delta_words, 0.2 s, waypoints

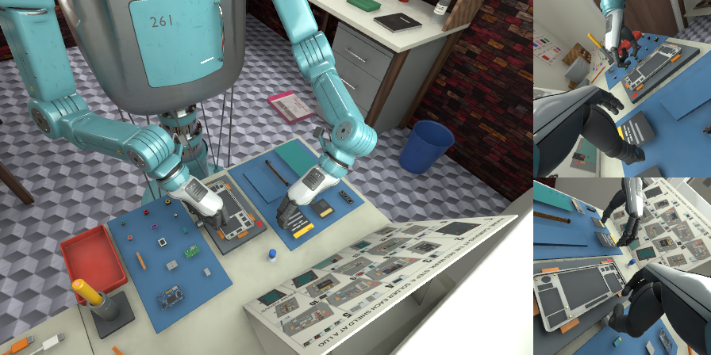R -82 601 350, 0 100 0, 89 0 -46, 9, tips 18 30 106, 18 64 107, 6 43 74. L 123 589 381, 0 100 -1, 76 0 65, 81, tips 15 1 124, 21 -94 125, 4 -94 125. Base. Camera 641, 7 77 63, 100 -9 0

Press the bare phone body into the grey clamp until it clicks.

R right 7 down 3 away 18 cw 10 close 1t500500500i500500500m500500499 L right 0t500500500i500500500m500500500
